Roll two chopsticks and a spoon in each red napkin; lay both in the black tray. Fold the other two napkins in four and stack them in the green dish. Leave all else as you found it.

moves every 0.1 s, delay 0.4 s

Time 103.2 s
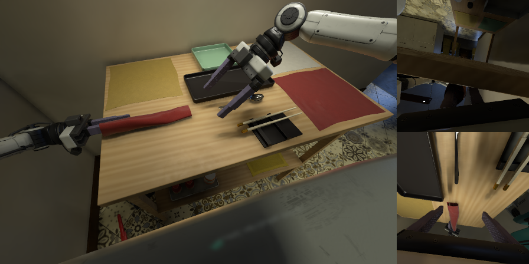C554 R510587342438576481530500405119e610532304 L442599333595503530471534589025e383551254 E483554

R478499498502500492497 L485500495
R477499498502500493500 L485500495
R477500498502500493496 L486499495
R478500498503500492500e471487510 L486499496
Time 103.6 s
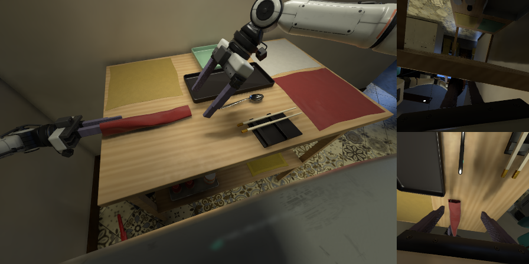C554 R499587341449584484530500405112e598527312 L435599331595503530471534589025e382551252 E483554

R478500498503500492497e469486509 L486500496
R477499499502500493500e469487507 L486500495
R477500498502500493497 L486500496
R478500498503500493500 L485499496
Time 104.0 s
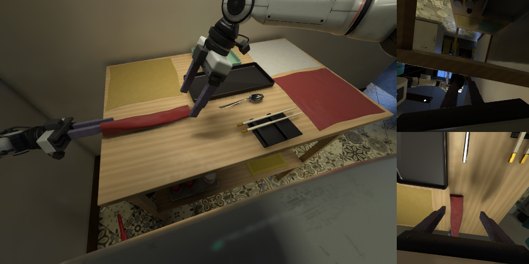C554 R490587340458590486530500405105e589524316 L429599329595503530471534589025e381551251 E483554

R478500497503500492497 L486499495
R478502497502500492500 L486499496
R478504496502500492500 L487500496
R479505496503500492500 L491500497
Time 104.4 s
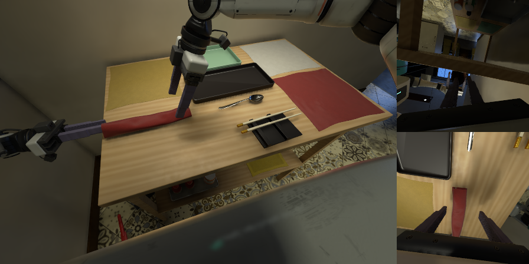C554 R479587339469595490530500405099e571518320 L422599327595503530471534589025e381553250 E483554

R478504496503500492495 L495500498
R478503497503500492500e459495493
R479504497503500492500e459496491 L499500500
R480504496503500492500e461499490
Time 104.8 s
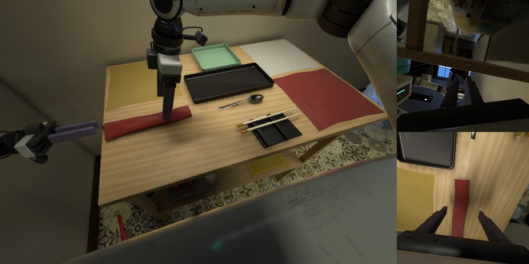C554 R471589338480598493530499405096e558516321 L417599325595503530471534589025e381554250 E483554

R481504496503500493497
R486503498502500495500
R491502499501500497500
R496501499
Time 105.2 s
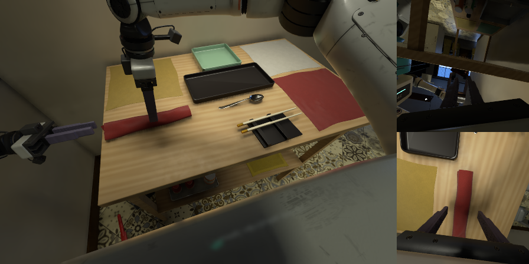C554 R461590336494600498530499405091e537515317 L416599325595503530471534589025e381555250 E483554

hold
R500500500
hold
hold
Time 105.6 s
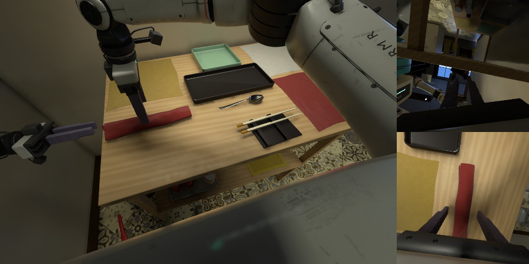C554 R456591335500600499530500405088e528516314 L416599325595503530471534589025e382555250 E483554

R500502500
R500505500500500499500
R501509500
R500512500500500500497
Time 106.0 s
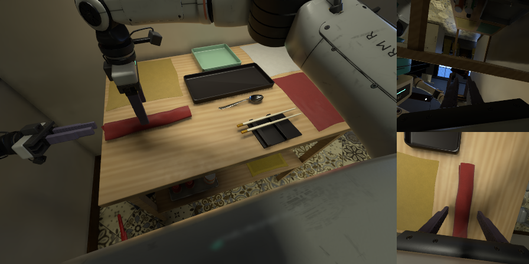C554 R456591335499600500530500405088e528516314 L416599325595503530471534589025e382555250 E483554

R501514500
R501515499500500500495
R500515499
R500515500
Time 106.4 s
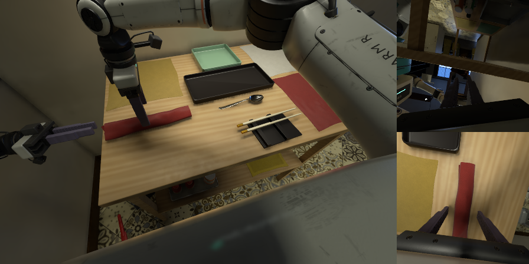C554 R457594335500600500530499405088e528517314 L416599325595503530471534589025e382555250 E483554

R501514500501500500500e499502500
R501513500
R500509500
R500507500
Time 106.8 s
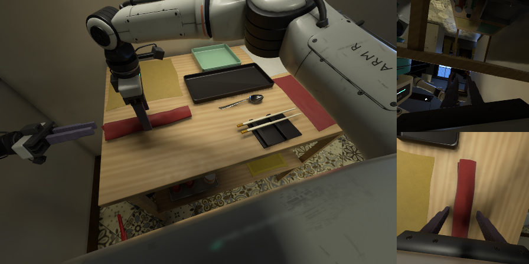C554 R457601335500600500530499405083e528522315 L416599325595503530471534589025e382555250 E483554

hold
hold
R500500500500500500496
hold
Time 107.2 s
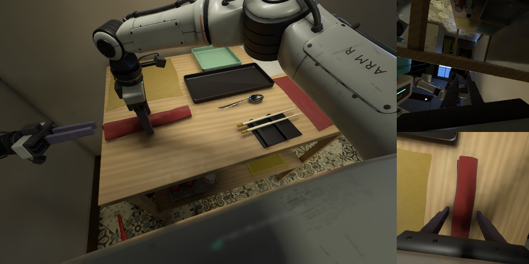C554 R457606335500600500530500405083e528522315 L416599325595503530471534589025e381555250 E483554

hold
hold
R500499499500500500496
hold
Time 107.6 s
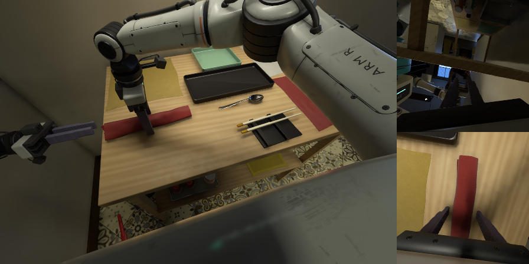C554 R457606335500600500530500405082e528523315 L416599325595503530471534589025e381555250 E483554

R500500500500500500496
hold
R500500500500500500496
hold
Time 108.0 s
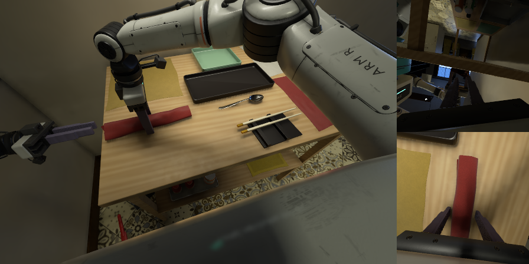C554 R457606335500600500530500405075e528522315 L416599325595503530471534589025e381555250 E483554

R500500500500500500496
hold
R500500500500500500496
R500500500
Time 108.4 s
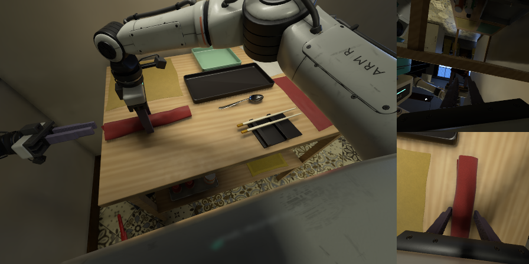C554 R457606335500600500530500405067e528523315 L416599325595503530471534589025e381555250 E483554

R500500500500500500496
hold
R500500500500500500496
hold
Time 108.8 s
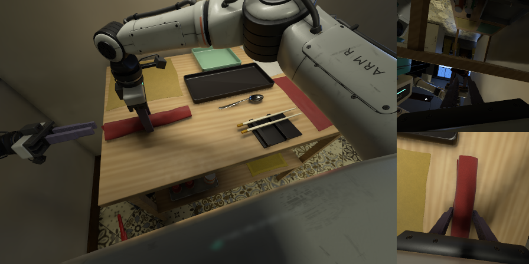C554 R457606335500600500530500405059e528523315 L416599325595503530471534589025e381555250 E483554

R500500500500500500496
hold
R500500500500500500496
hold
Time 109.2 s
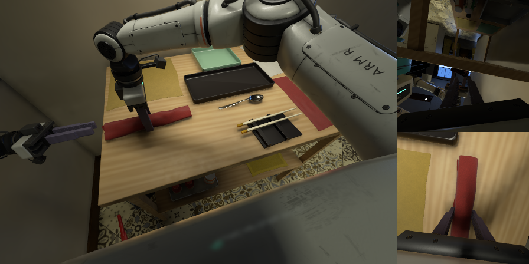C554 R457606335500600500530500405051e528523315 L416599325595503530471534589025e381555250 E483554

R500500500500500500497
hold
R500500500500500500496
hold
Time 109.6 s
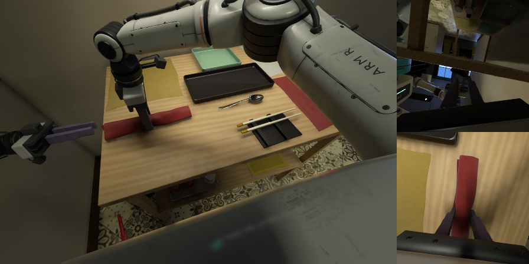C554 R457606335500600500530500405043e528523315 L416599325595503530471534589025e381555250 E483554

R500500500500500500496
hold
R500500500500500500496
hold
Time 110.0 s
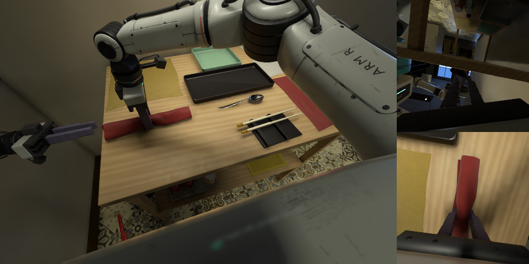C554 R457606335500600500530500405037e528523315 L416599325595503530471534589025e381555250 E483554

hold
hold
R500500500500500500496
hold
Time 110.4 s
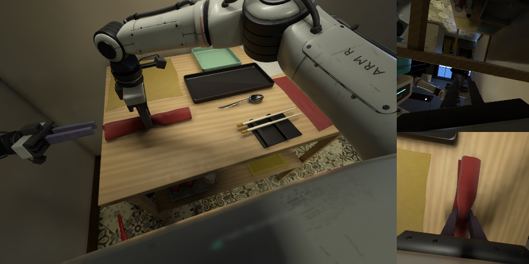C554 R457606335500600500530500405029e528523315 L416599325595503530471534589025e381555250 E483554

R500500500500500500496
hold
R500500500500500500496
hold
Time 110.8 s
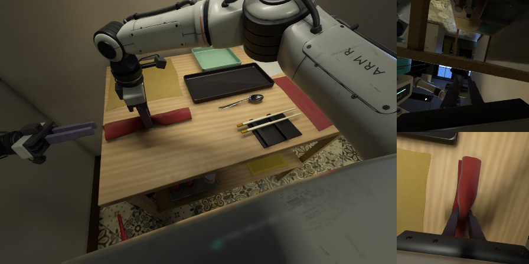C554 R457606335500600500530500405025e528522315 L416599325595503530471534589025e381555250 E483554

R500500500500500500496
hold
R500500500500500500496
hold
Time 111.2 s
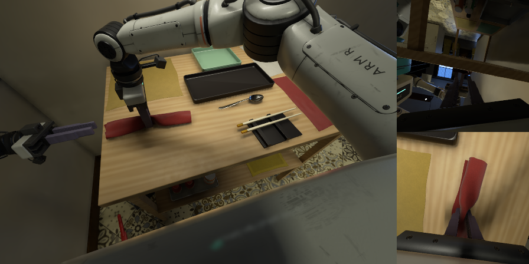C554 R457606335500600500530500405019e528522315 L416599325595503530471534589025e381555250 E483554

hold
R500498500
R500495500
R500490500
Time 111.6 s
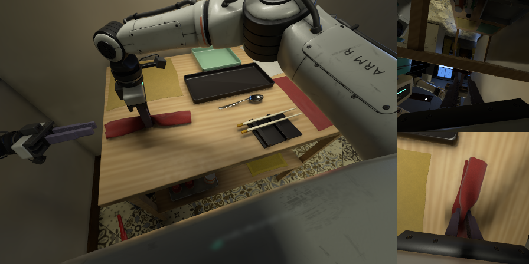C554 R457606335500600500530500405018e528522315 L416599325595503530471534589025e381555250 E483554

R500487500
R500485499
R500484500499500500496
R500483500
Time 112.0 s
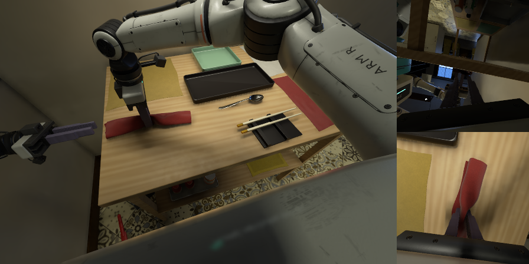C554 R457604335500600501530501405019e528521315 L416599325595503530471534589025e381555250 E483554

R500484500
R501484501500500500497
R502484501500500500497
R504486503e504489498
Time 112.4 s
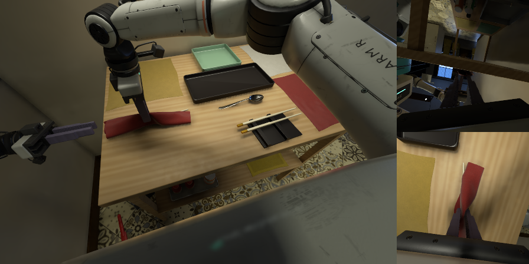C554 R457597335500600500530500405012e528519315 L416599325595503530471534589025e381555250 E483554

R504491503500500500497e504492499
hold
hold
R502501500500500500509
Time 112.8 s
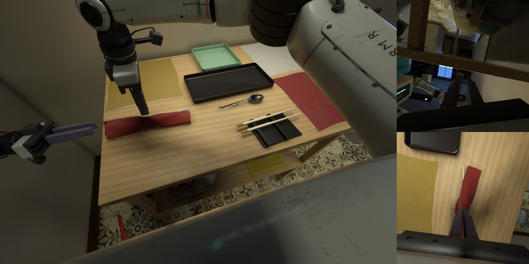C554 R458591335500600500530500405006e529516314 L416599325595503530471534589025e381555250 E483554

R504502500500500500530
R507503501
R510505501500500500540
R512506500500500500540
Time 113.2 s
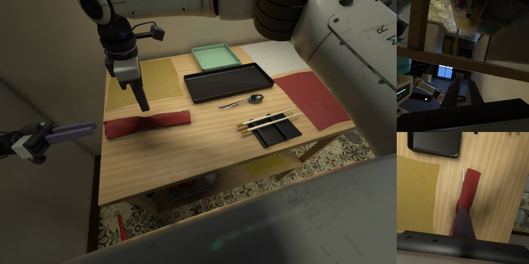C554 R459589336500600500530500405000e531514314 L416599325595503530471534589025e381555250 E483554

R513507500500500500540
R512507501500500500533
R511507500500500500516
R508509500
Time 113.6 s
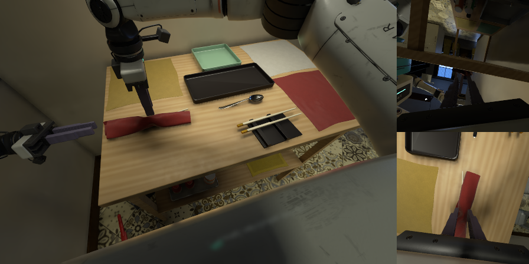C554 R463591336500600500530500405045e535514316 L416599325595503530471534589025e381555250 E483554

R505511500
R503513500
R502514500
R501514500e497505501
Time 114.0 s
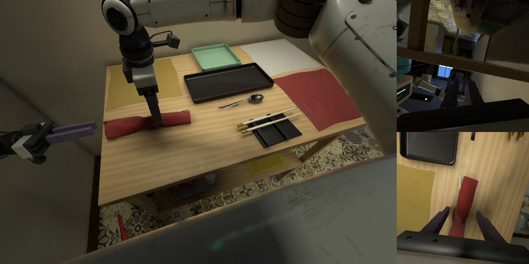C554 R467594336500600500530500405082e539515317 L416599325595503530471534589025e381555250 E483554

R500513500e497503500
R500513500
R501512500
R501509500
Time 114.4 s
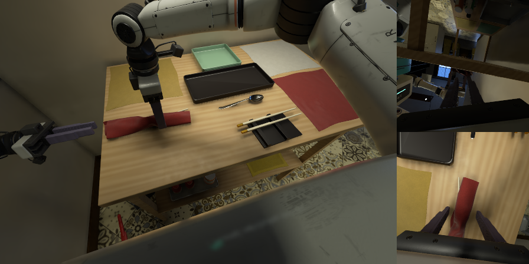C554 R468600336500600500530500405082e540518318 L416599325595503530471534589025e381555250 E483554

R501506500
R500503500
hold
R500500500500500500490
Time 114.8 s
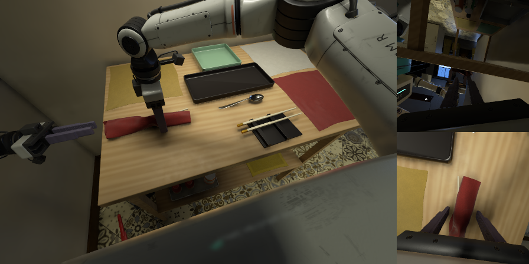C554 R468605336500600500530500405082e540519319 L416599325595503530471534589025e381554250 E483554

hold
hold
hold
R500500500500500500490
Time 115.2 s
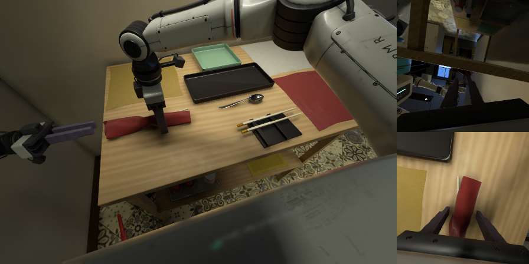C554 R469606336500600500530500405082e540520319 L416598325595503530471534589025e381554250 E483554

hold
R500500500500500500492
hold
hold
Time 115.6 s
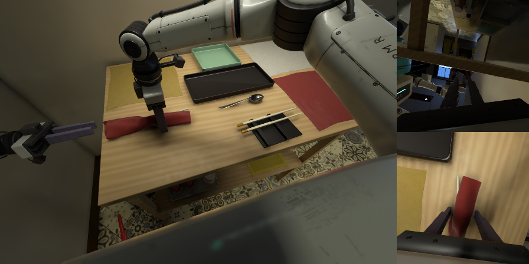C554 R469606336500600500530500405062e540520319 L416599325595503530471534589025e381554250 E483554

hold
R500500500500500500492
hold
hold
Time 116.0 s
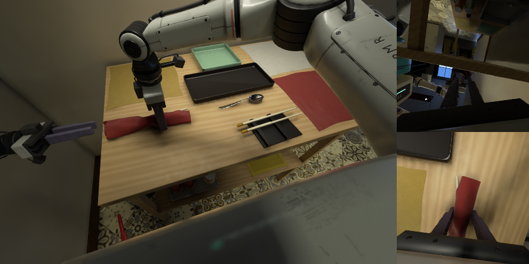C554 R469606336500600500530500405054e540520319 L416599325595503530471534589025e381554250 E483554

hold
R500500500500500500496
hold
hold
